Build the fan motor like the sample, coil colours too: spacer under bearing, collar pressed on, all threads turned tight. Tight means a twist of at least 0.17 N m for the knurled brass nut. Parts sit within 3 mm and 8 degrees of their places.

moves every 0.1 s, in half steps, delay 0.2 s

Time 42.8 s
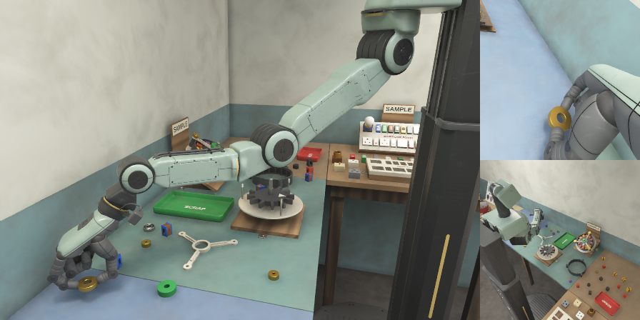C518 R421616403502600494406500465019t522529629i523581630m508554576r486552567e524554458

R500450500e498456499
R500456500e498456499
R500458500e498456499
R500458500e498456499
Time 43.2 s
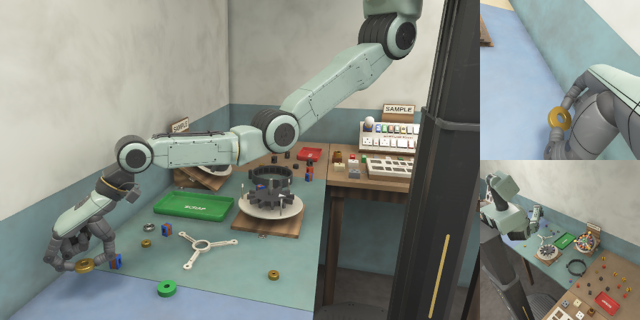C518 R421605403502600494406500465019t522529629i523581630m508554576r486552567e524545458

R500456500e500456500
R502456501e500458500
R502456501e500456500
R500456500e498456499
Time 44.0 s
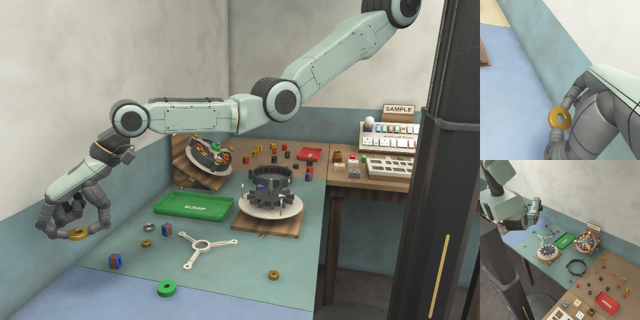C518 R421586403502600494406500465019t522529629i523581630m508554576r486552567e524525458

R502456501e500458500
R502458501e500456500
R499458502e498454499
R500456500e498456499
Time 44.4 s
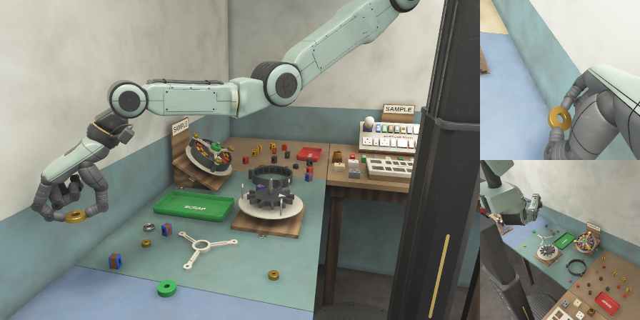C518 R421577403502600494406500465019t522529629i523581630m508554576r486552567e524516458

R500456500e500458500
R500458500e500458500
R502460501e500458500
R500466500e500456500
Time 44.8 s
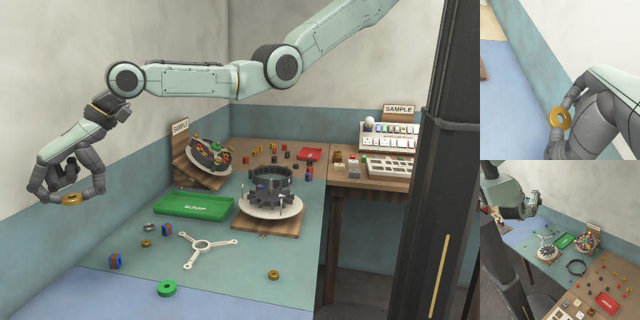C518 R421567403502600494406500465019t522529629i523581630m508554576r486552567e524506458

R500474500e498462499
R500482500e498478499
hold
hold
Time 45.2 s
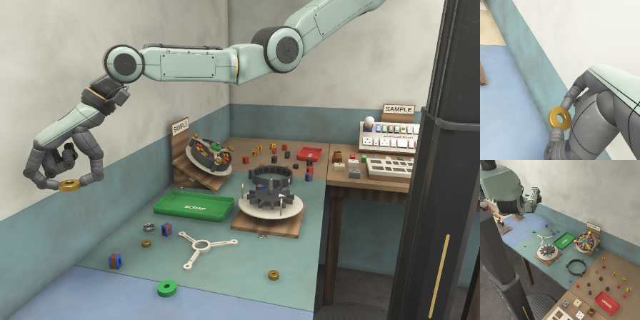C518 R421562403502600494406500465019t522529629i523581630m508554576r486552567e524499458

hold
hold
R518502516500496500500
R538504532500492500500
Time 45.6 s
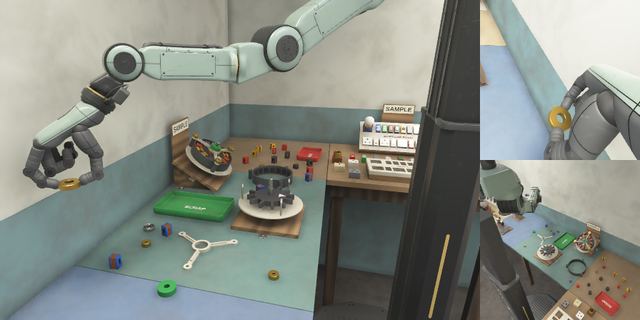C518 R421561403502600494406500465019t522529629i523581630m508554576r486552567e524499458

R552508545500488500500
R558508549500486500500
R564512554498486499500
R574516562500484497500
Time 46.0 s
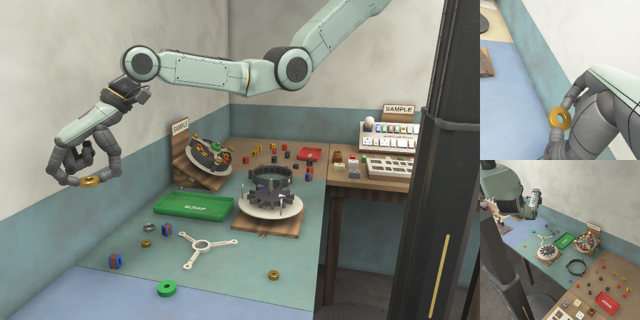C518 R431563412502600494410499457019t522529629i523581630m508554576r486552567e534514466

R582518568501480498500
R584516572501480498500
R585516570500480497500
R585516570500480497500t502509496i501491497
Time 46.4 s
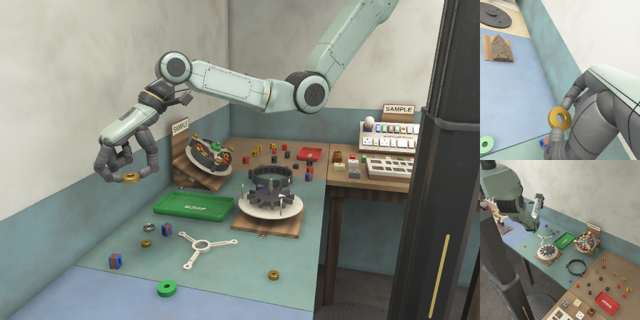C518 R448567426503600494416499446019t522529629i523581630m508554576r486552567e549529477

R584518572500480497500
R584518572500480497500
R585518570501480498500
R585516570501480498500
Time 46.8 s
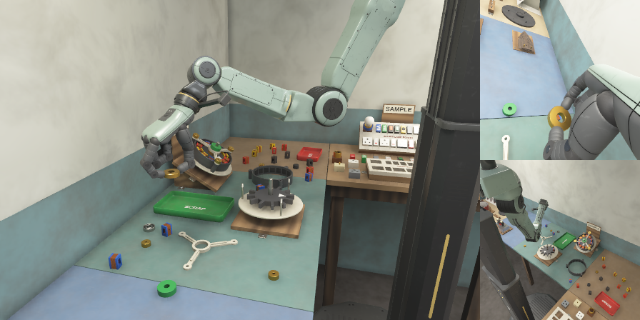C518 R467570442503600494425499434019t523529629i523581631m508554576r486552567e565538486

R585516570501480496500
R585516570501480496500
R584518572501480498500
R584518572501480498500
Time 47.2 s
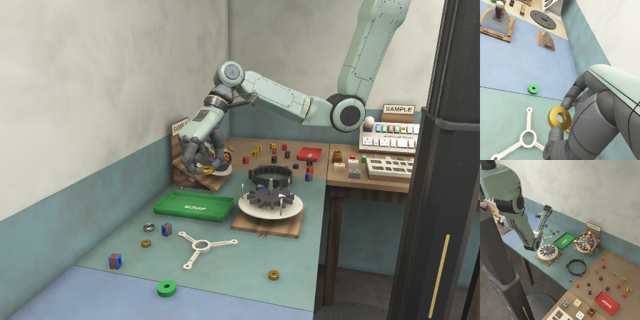C518 R486574457505600495436499424019t523529629i523581631m508554576r486552567e580543493

R585518570500480497500
R585516570500480497500
R584518572502480497500
R579520568502480497500
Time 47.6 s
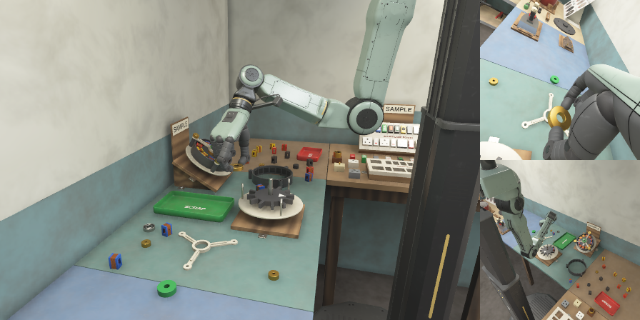C518 R504578473505600495448499415019t523529629i523581631m508554576r486552567e595545495

R575522563501482498500
R569528555501484498500
R558534547502486497500
R537540531
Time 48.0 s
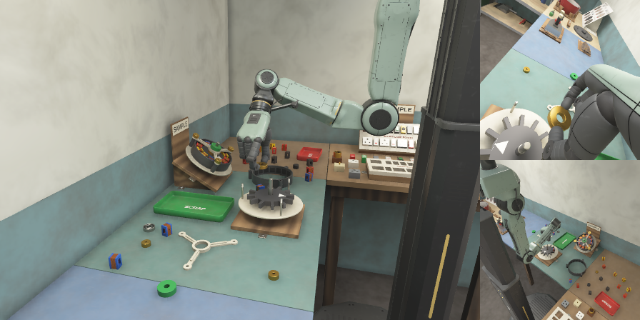C518 R521583486505600496459499409019t523529629i523581631m508554576r486552567e605546493

R516540515501496498500
R505526506
hold
hold
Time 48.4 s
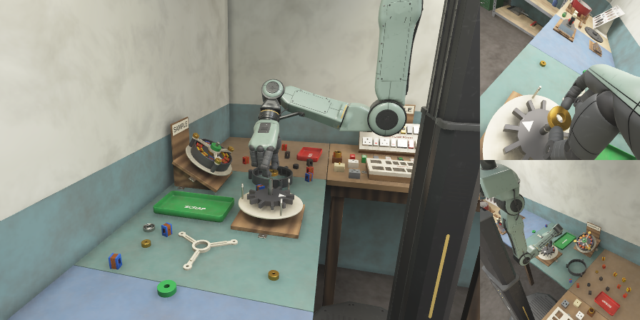C518 R526590491506600497463499407019t523529629i523581631m508554576r486552567e608545492

hold
R498504499
R498510499502500501500
R498514499
R501514498
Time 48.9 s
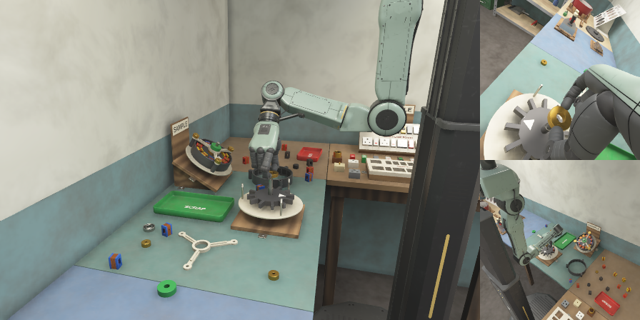C518 R526591491506600498463500407019t523529629i523581631m508554576r486552567e608545492

R500518500
R500522500
R500524500
R500524500
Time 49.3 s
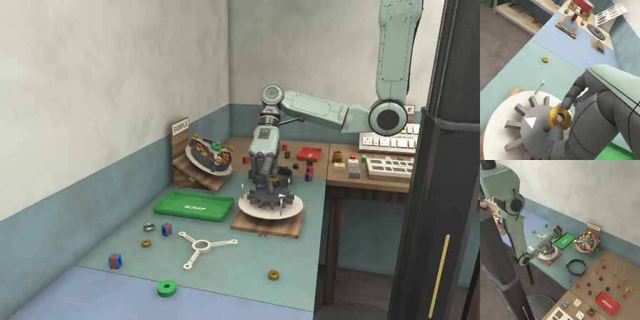C518 R526595490506600498463500407019t523529629i523581631m508554576r486552567e609545492

R500520500
R500514500
R500514500
R502516501t500508497
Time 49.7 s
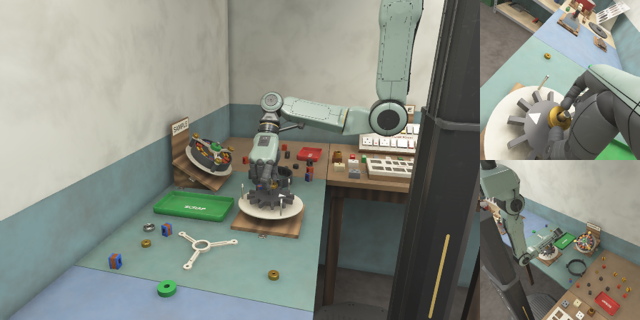C518 R525600490506600498463500407019t523529629i523581631m508554576r486552567e609545492

R500518500
R500518500
R500514500
R500510500
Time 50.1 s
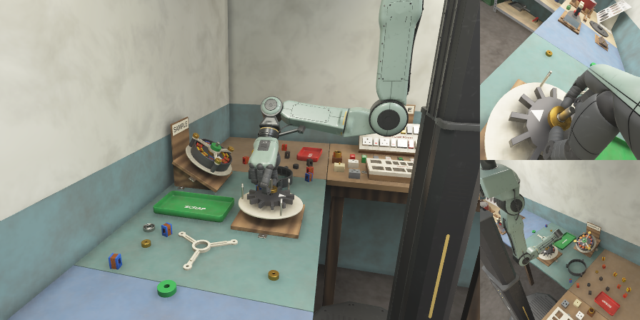C518 R526604490506600498463500407019t523529629i523581631m508554576r486552567e609545492

R500506500
hold
hold
Rt500504498i501495498
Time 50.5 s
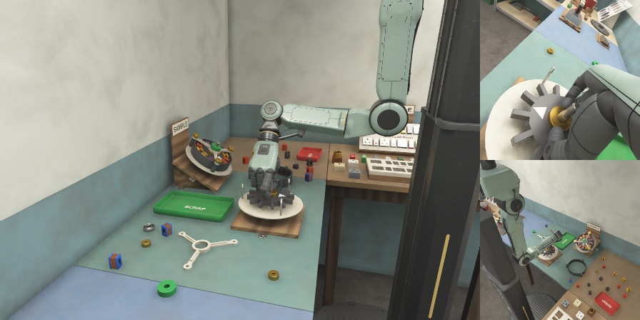C518 R526606490506600498463500407019t523529629i523581630m508554576r486552567e609545492

Rt500499500i500499500
Ri500501500
Rt500499500
R500500500t500499500i500501500
Rt500499500i500501500
Rt500495500i499505500m500500501r500500501
Rt499494500i499507500m500499506r500498505
Rt499497499m500500507r500499506
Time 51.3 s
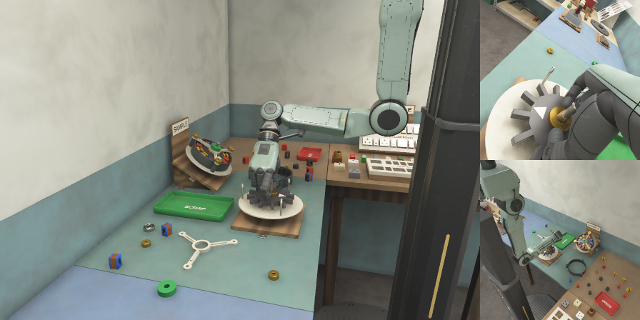C518 R526606490506600498463500407024t523526629i523585630m508554576r486552567e609545492

Ri499504500m500500507r500499506
Rt500502500m500500507r500499506
Rm500499506r500499505
R500498500t500501500r500498505
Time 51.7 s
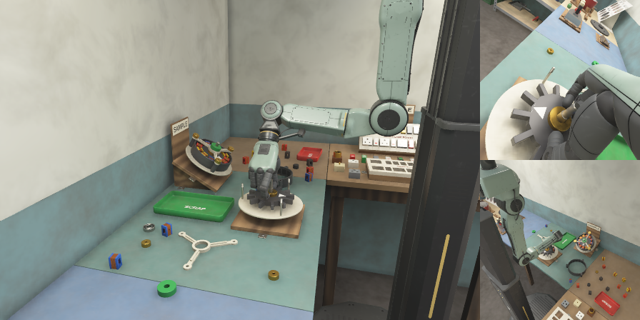C518 R526606490506600498463500407030t522523629i522590630m508553585r487550575e609545492

R500496500m500500502r500499503
R500492500i500498500
R500486500
R496472499
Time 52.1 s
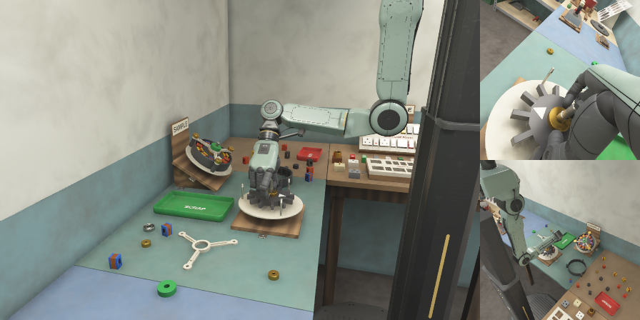C518 R526605490506600498463500407029t522524629i522591630m508553589r487548580e609545492

R491454498i500499500
R465450493500506500500
R427464487500512500500
R399482483500516500500
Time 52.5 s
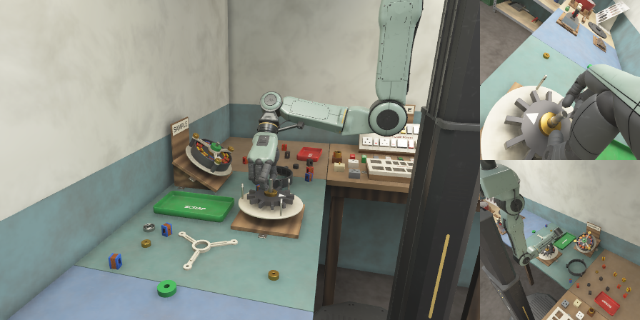C518 R522596490505600498461500408028t522524629i522589630m508553589r487548580e607546493

R392494483499516502500
R391500482500516503500
R393502481500518503500
R393504481500520503500
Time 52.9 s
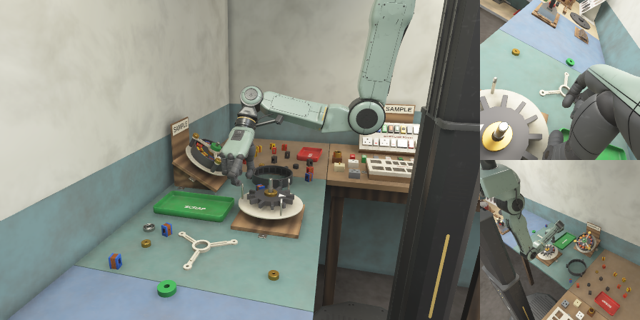C518 R499594486505600498451501413028t522524629i522589630m508553589r487548580e590545497

R393504481502520504500
R392504480501520506500
R392506480501522506500
R393506479502524504500
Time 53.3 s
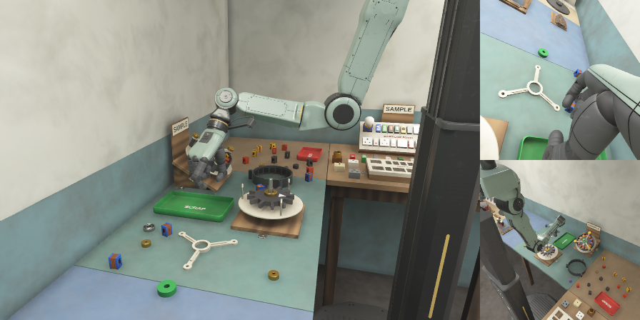C518 R475595482504600498438501421028t522524629i522589630m508553589r487548580e573541498

R393504479502526504500
R393504479502526504500
R395506480502526504500
R408506482502524504500
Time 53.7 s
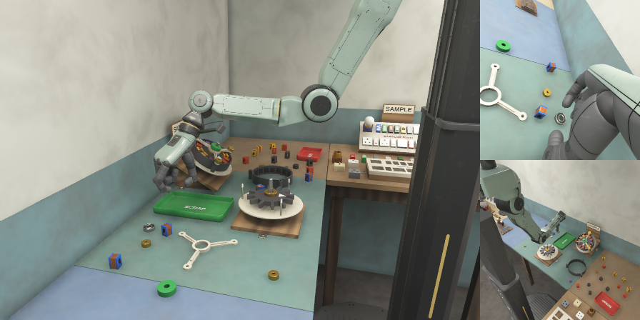C518 R452596477503600499425501434028t522524629i522589630m508553589r487548580e555534497

R430504486502520504500
R456502492502512504500
R482500497
hold
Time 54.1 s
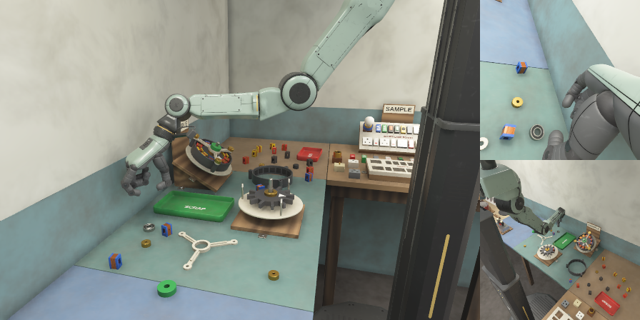C518 R435597474502600500416501445028t522524629i522589630m508553589r487548580e542526495

hold
hold
hold
R499502502
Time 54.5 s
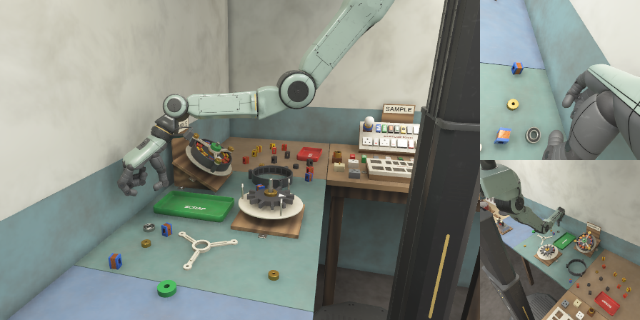C518 R435597474501600500416501446028t522524629i522589630m508553589r487548580e542526495

hold
hold
hold
R500506500
R500518500e503520500
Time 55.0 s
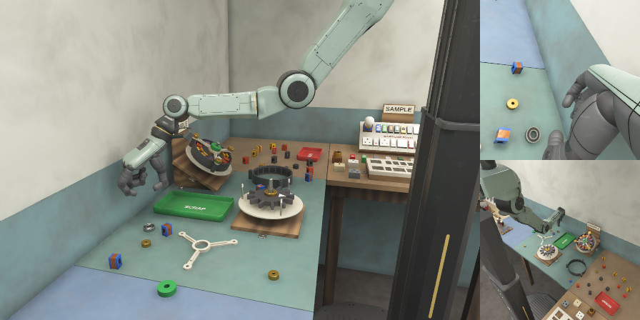C518 R435597474501600500416501446028t522524629i522589630m508553589r487548580e542526495

R500534500e503540500
R502546501e503548500
R499548502e500544500
R500548500e500544500
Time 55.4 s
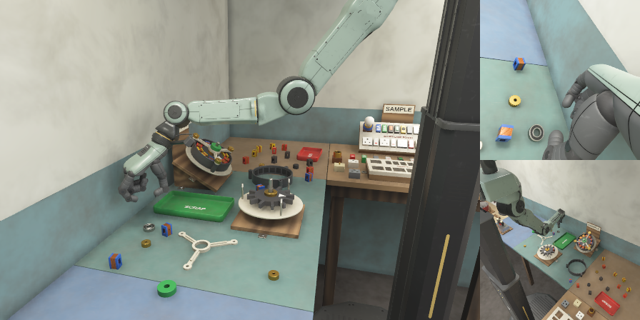C518 R435604474501600500416501446028t522524629i522589630m508553589r487548580e542533495

R500536500e503544500
R500520500e503528500
hold
hold
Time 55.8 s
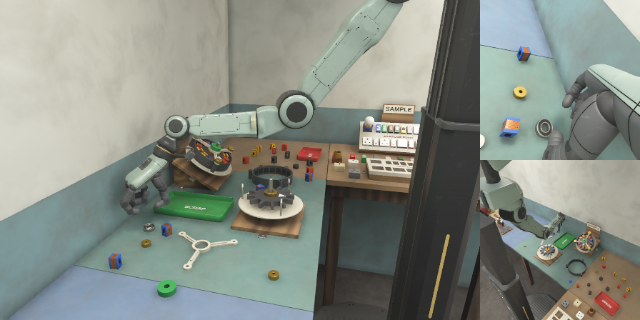C518 R435612474501600500416501446028t522524629i522589630m508553589r487548580e542541495

hold
hold
R500526500
R500548500499500502500
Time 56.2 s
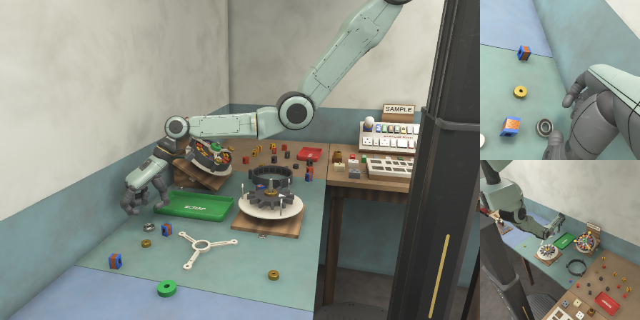C518 R435612474501600500416501446028t522524629i522589630m508553589r487548580e542541495

R500548500
R497536500
R500528500
R503524500
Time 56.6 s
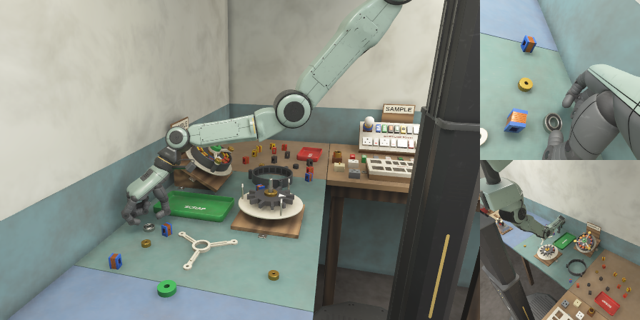C518 R435622474500600500416500446028t522524629i522589630m508553589r487548580e539539495

R500522500
R500518500
R500510500
hold
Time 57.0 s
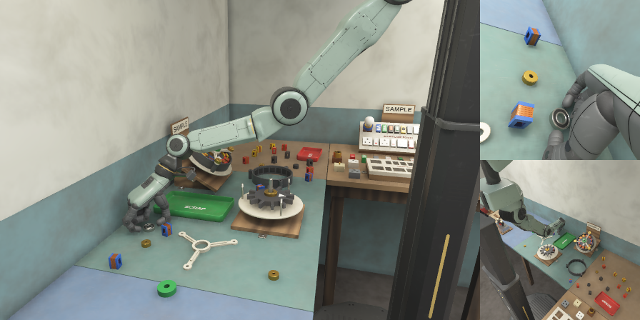C518 R435627474500600500416500446027t522524629i522588630m508553589r487548580e537537495

hold
Rt500504500i500497501
Rt500505500i500496501
Ri500495500
Rt500503500i500495500
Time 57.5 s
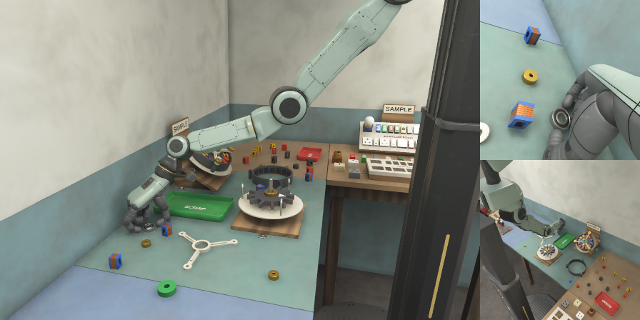C518 R434627474499600499416499446025t522526629i522587630m508553589r487548580e537537495

Rt500502500i500495500
Rt500502500i500496501
Rt500502500i500496501
Rt500500499i500499500
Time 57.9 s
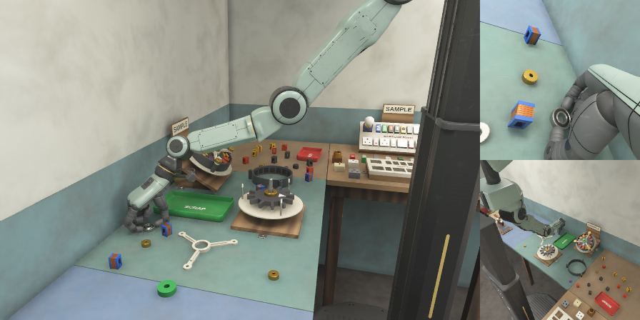C518 R434626474499600499416499446017t522530629i523580631m508553589r487548580e537537495

Rt501503498i501496498m500500497r500500497
Rt501507497i501493496m500499496r500500496
Rt501508498i501492497
Rt500508498i501491498m500500496r500500497
R500500500m500500496r500500497
R500496500t501508498m500500496r500500497
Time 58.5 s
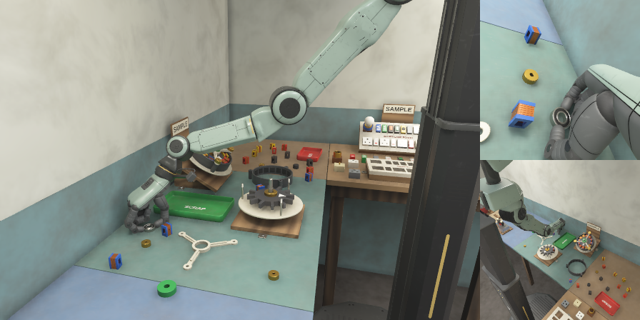C518 R435627474500600499416500446015t522532628i523580629m508552586r487548576e537537495

R503482500m500500496r500501497
R509460502i502491496m500500496r500501497
R522450504502496501500
R544454508500492500500t500508497m500501497r500501497
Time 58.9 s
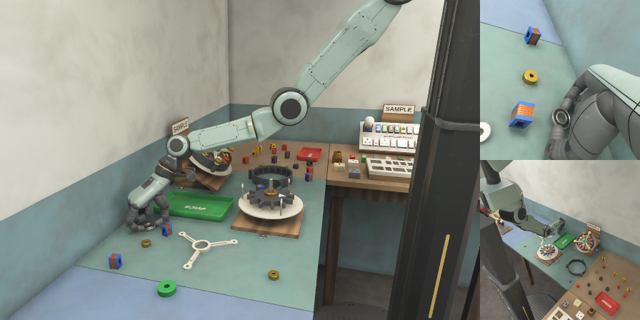C518 R435624474500600500416500446015t523532629i523579630m508552580r487549572e541540495

R556458510500488500500
R566460513500486500500
R577462514500484497500m500501499r500501498
R589466515500482497500
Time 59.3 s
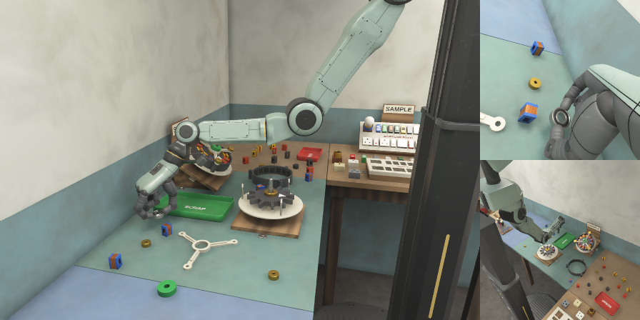C518 R445614476499600500420499440015t522532629i524579630m508553577r487550569e555549496

R593466516498482499500
R593466516500482497500
R592464518500482497500
R592466518500480497500
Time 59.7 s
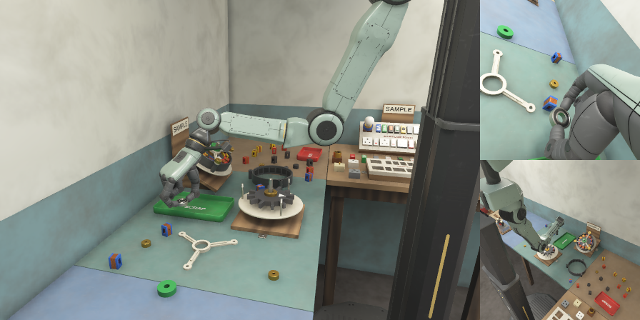C518 R465606479499600500428499430016t522532629i524579630m508554576r487551567e571556497

R593466516500480497500
R593466516500480497500
R593466516500480497500
R593466516500482497500
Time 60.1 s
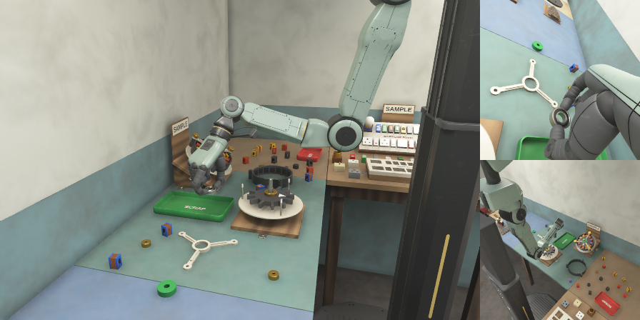C518 R485598483499600500439499421016t522532629i524579630m508554576r487551567e585559497

R593466516500482497500
R591468517500480497500
R588472517501482498500
R583480516502484497500
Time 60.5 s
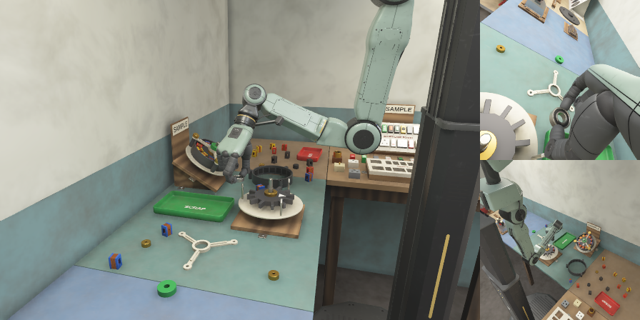C518 R506590486498600500450499413016t522532629i524579630m508554576r487551567e598561496

R577492514501484496500
R556510510500488497500
R529528505500492497500
R512526501
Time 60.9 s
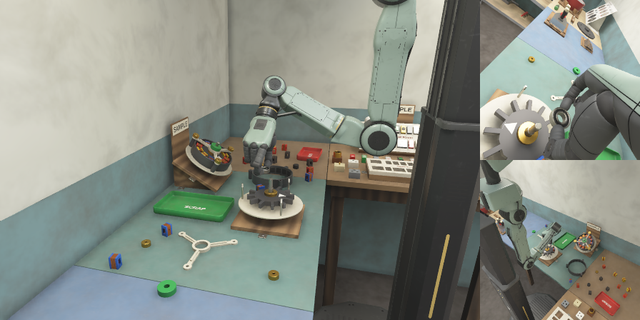C518 R523587490499600500461500408016t522532629i524579630m508554576r487551567e608561492

R502512501
hold
R500500500
hold
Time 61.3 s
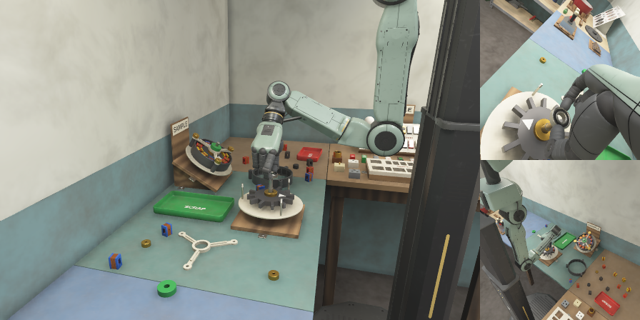C518 R526591490500600500463500407016t522532629i524579630m508554576r487551567e609560492

hold
hold
R498498499
hold
hold
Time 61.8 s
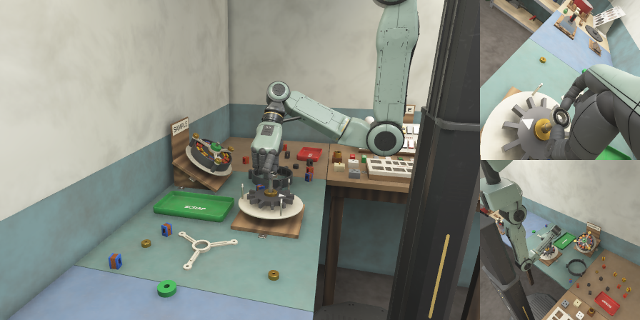C518 R526591490500600500463500407016t522532629i524579630m508554576r487551567e609560492

hold
R500502503497500500500
R499504504
hold
hold
